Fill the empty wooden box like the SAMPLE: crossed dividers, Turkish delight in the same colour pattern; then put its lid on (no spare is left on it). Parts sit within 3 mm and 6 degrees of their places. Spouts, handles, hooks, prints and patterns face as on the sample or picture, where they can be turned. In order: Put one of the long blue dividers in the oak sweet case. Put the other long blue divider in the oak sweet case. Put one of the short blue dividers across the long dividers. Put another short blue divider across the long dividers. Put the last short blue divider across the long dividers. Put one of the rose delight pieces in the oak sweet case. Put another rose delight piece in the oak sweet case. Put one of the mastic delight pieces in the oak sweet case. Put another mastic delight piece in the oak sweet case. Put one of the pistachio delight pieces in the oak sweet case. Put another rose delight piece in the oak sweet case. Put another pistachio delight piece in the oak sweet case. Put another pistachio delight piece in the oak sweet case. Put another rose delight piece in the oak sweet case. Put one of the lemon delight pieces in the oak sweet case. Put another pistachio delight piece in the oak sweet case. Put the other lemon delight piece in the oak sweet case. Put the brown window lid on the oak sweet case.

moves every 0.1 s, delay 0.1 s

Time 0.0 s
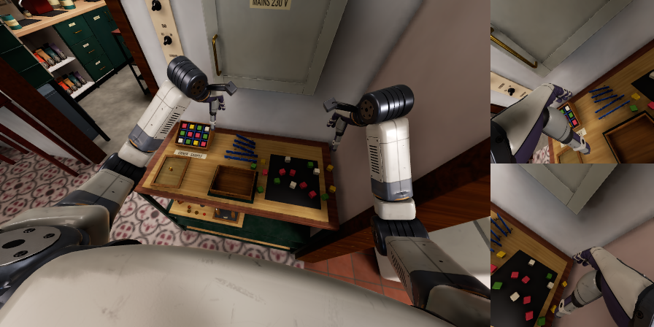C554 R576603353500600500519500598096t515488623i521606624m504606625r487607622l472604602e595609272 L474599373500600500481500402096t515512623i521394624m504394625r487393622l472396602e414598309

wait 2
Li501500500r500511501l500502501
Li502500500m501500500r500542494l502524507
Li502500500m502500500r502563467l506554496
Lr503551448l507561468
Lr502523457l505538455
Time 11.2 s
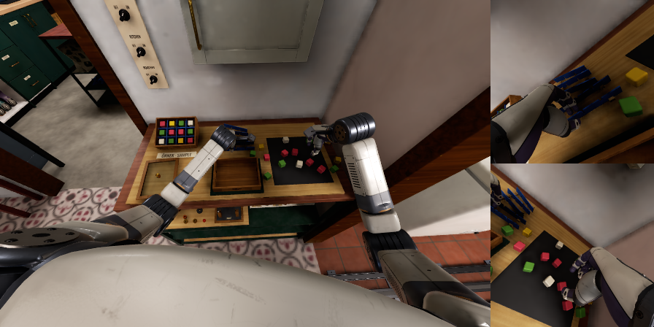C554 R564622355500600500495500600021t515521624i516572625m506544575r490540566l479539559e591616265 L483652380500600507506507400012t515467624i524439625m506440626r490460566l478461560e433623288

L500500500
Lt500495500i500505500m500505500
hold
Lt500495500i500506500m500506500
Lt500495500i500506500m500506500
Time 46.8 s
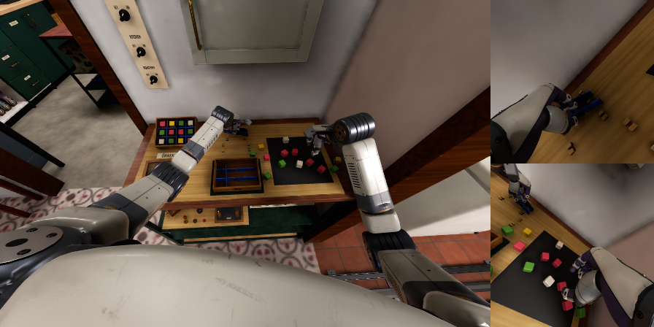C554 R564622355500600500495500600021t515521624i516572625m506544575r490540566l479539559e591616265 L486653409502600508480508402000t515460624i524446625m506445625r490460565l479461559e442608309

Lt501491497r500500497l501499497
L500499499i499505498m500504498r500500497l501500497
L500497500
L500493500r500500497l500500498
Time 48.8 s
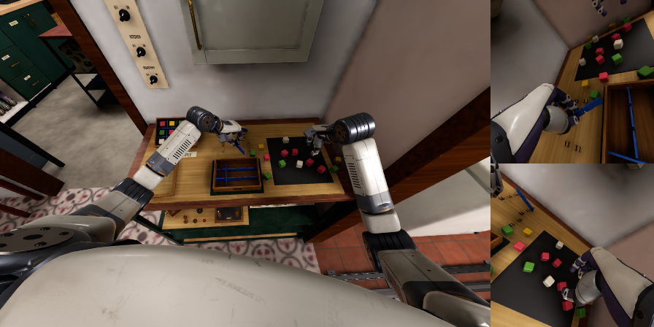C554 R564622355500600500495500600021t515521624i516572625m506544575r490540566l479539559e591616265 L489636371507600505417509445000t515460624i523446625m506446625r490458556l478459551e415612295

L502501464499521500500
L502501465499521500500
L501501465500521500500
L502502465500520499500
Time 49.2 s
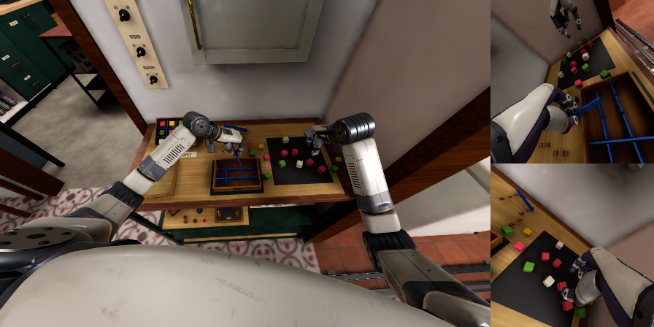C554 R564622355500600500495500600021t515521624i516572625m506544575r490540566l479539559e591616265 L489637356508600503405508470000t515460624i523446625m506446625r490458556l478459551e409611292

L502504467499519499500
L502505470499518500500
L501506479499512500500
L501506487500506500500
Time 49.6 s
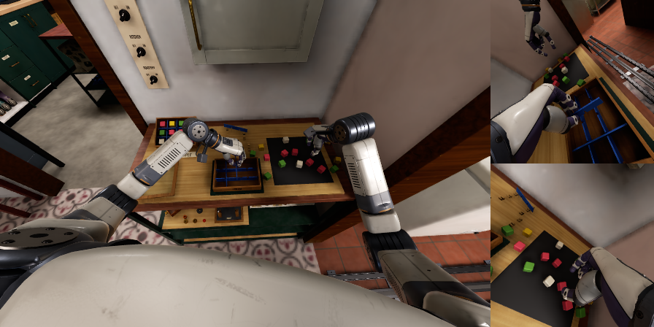C554 R564622355500600500495500600021t515521624i516572625m506544575r490540566l479539559e591616265 L490638345509600500401509493000t515460624i523446625m506446625r490458556l478459551e406611290

L500504495500502500500
hold
L500500500
hold
hold
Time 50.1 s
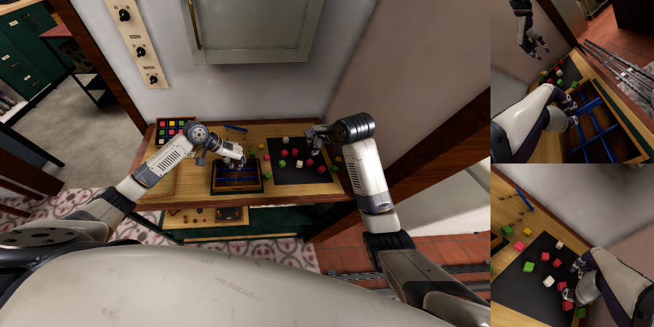C554 R564622355500600500495500600021t515521624i516572625m506544575r490540566l479539559e591616265 L490639343509600500401509495000t515460624i523446625m506446625r490458556l478459551e406611289

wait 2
L500502500502499500500
L500504500503499500500
L500505500504498500500
L501505500505498500500
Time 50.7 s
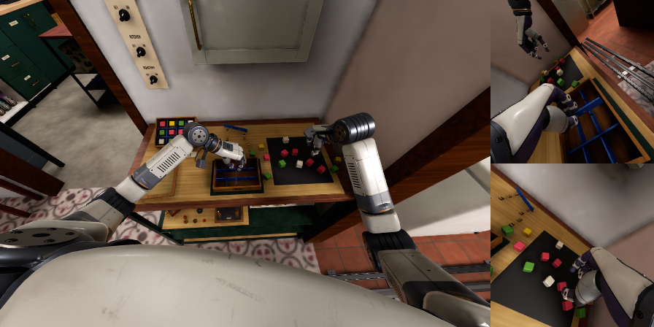C554 R564622355500600500495500600021t515521624i516572625m506544575r490540566l479539559e591616265 L490640343508600503401509494000t515460624i523446625m506446625r490458556l478459551e406612288

L501506499
L500506499503500501500
L500505497
L500503496500500500500
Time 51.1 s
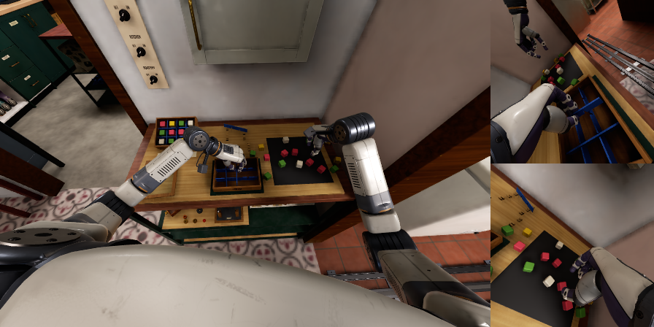C554 R564622355500600500495500600021t515521624i516572625m506544575r490540566l479539559e591616265 L490643343508599508401508493000t515460624i523446625m506446625r490458556l478459551e405613286

L501501496
L500501498
L500502499498500500500
L500503500496500500500
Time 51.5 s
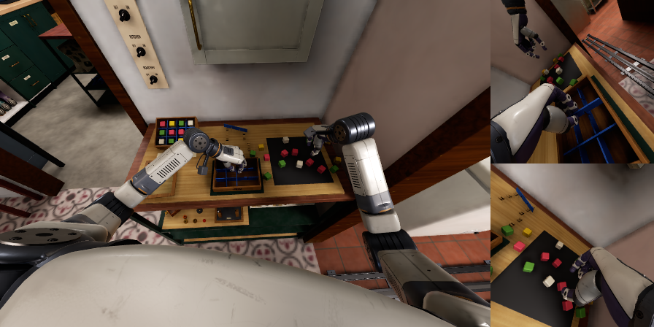C554 R564622355500600500495500600021t515521624i516572625m506544575r490540566l479539559e591616265 L490643342508599507401509493000t514460624i523446625m506446625r490458556l478459551e405613285

L501504501495500500500
L500504502496500500500
hold
L500501501
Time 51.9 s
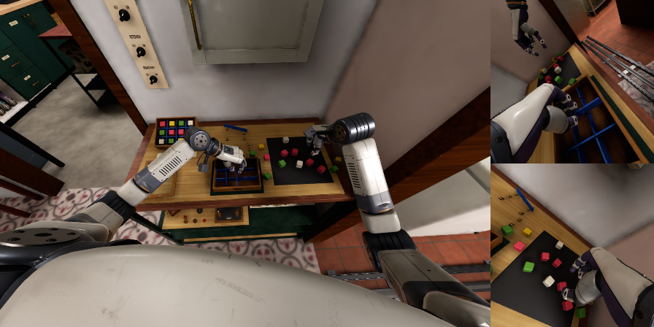C554 R564622355500600500495500600021t515521624i516572625m506544575r490540566l479539559e591616265 L490645343508600502401508492000t515460624i523446625m506446625r490458556l478459551e406613287

hold
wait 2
L500502500
L499503500
L499505500
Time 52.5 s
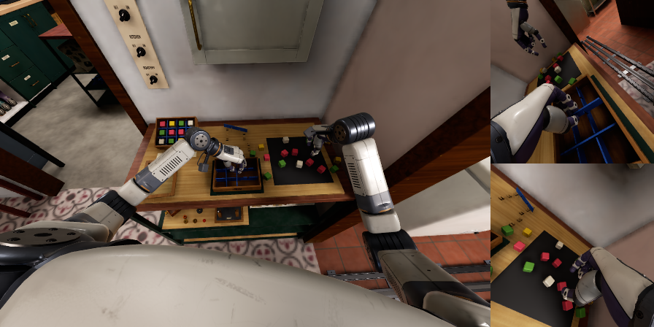C554 R564622355500600500495500600021t515521624i516572625m506544575r490540566l479539559e591616265 L491645343508600502401508492000t515460624i523446625m506446625r490458556l478459551e406613287

L500505500
L500506500
L500506500
L500507500
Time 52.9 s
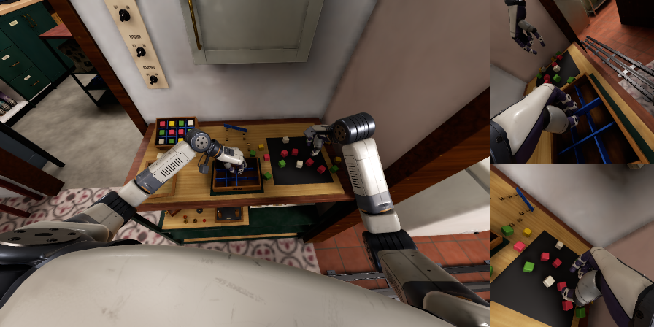C554 R564622355500600500495500600021t515521624i516572625m506544575r490540566l479539559e591616265 L490647343508600502401508492000t515460624i523446625m506446625r490458556l478459551e406614286

L500506500
L500506500
L500505500
L500505500
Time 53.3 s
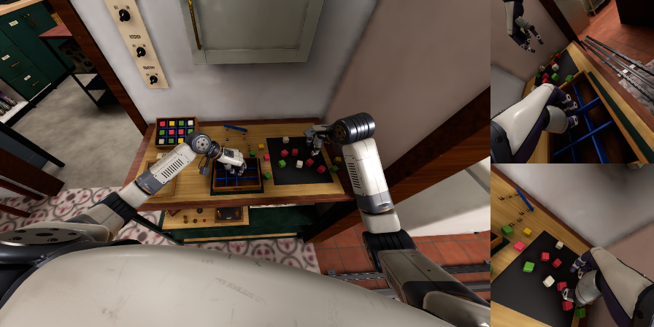C554 R564622355500600500495500600021t515521624i516572625m506544575r490540566l479539559e591616265 L490650343508600502401508492000t515460624i523447625m506446625r490458556l478459551e406614286

L500505500t501492498i500504499m500505498r500499500
L500506500
L500507500499500500500t501494498i499503499m500504498
Lt500498499i499501499m500501499
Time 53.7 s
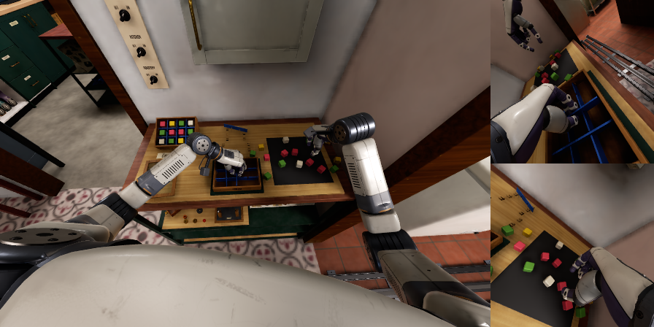C554 R564622355500600500495500600021t515521624i516572625m506544575r490540566l479539559e591616265 L490651343508600502401508492000t515460624i524447625m507446625r490457556l478459551e407614285

Lt500501500i499499500m500499500r500501500
Lt500503500i500496500m500496500
Lt500504500i500495500m500495500
hold
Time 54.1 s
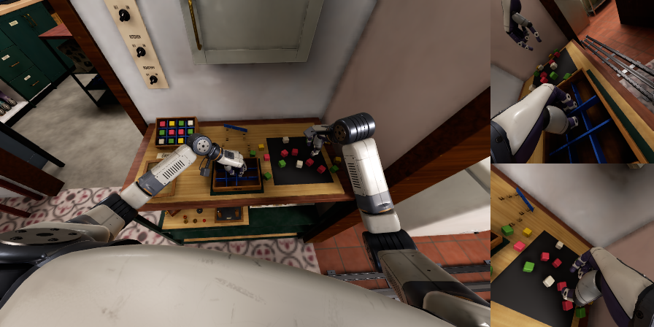C554 R564622355500600500495500600021t515521624i516572625m506544575r490540566l479539559e591616265 L490652343508600501401508492005t514463624i523443625m507442625r490458556l478459551e407615285

Li500497500r500501503l500501501
Lt501502500i500498500r500501504l501502505
Lr500502505l500501504
Lr500501506l500501503
